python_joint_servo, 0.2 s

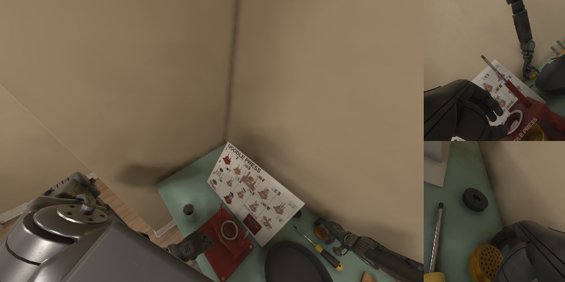R joints 57 44 -126 52 49 13 46, 502 -372 17, 0 0 -100, 92 40 0, 68, tips 13 -1 104, 20 80 106, 5 80 105, -8 34 56, -18 33 50. L joints 23 60 -114 130 -77 -57 104, 209 87 180, 41 -33 -85, -66 54 -53, 12, tips 13 -27 104, 20 -52 105, 5 -52 106, -8 -34 55, -18 -33 50. Torso joints 926. Base. Camera 127 33 799, 65 29 -70, 41 -91 0
right.servo_j([0.998, 0.760, -2.203, 0.901, 0.859, 0.232, 0.809])
right.gripper.move(0.068)
right.move_thumb(0.013, -0.001, 0.104)
right.move_index(0.020, 0.080, 0.106)
right.move_middle(0.005, 0.080, 0.105)
right.move_ring(-0.008, 0.034, 0.056)
right.move_little(-0.018, 0.033, 0.050)
left.servo_j([0.406, 1.039, -1.996, 2.264, -1.338, -0.996, 1.809])
left.gripper.move(0.012)
left.move_thumb(0.013, -0.027, 0.104)
left.move_index(0.020, -0.052, 0.105)
left.move_middle(0.005, -0.052, 0.106)
left.move_ring(-0.008, -0.034, 0.055)
left.move_little(-0.018, -0.033, 0.050)
torso.move(0.926)
base.move(0.000, 0.000, 0.000)

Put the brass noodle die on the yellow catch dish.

right.gripper.move(0.059)
right.move_thumb(0.013, 0.004, 0.104)
right.move_index(0.020, 0.076, 0.106)
right.move_middle(0.005, 0.075, 0.105)
left.move_index(0.020, -0.051, 0.105)
left.move_middle(0.005, -0.052, 0.105)
left.move_ring(-0.009, -0.034, 0.055)
left.move_little(-0.017, -0.033, 0.050)
